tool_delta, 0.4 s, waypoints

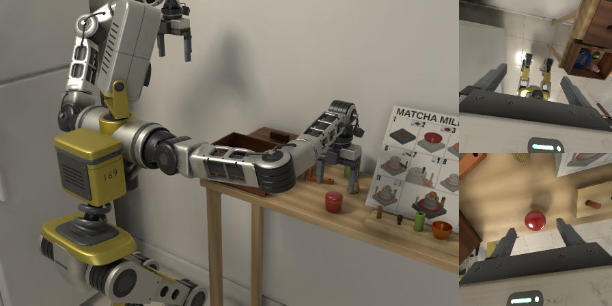R 288 647 1223, 0 100 0, 81 0 -58, 82. L -186 375 1628, 0 100 0, 77 0 -63, 110. Base. Camera 733, 0 41 91, 100 1 0

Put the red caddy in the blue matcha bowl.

R502501548500500500500 L500500500 B500500500
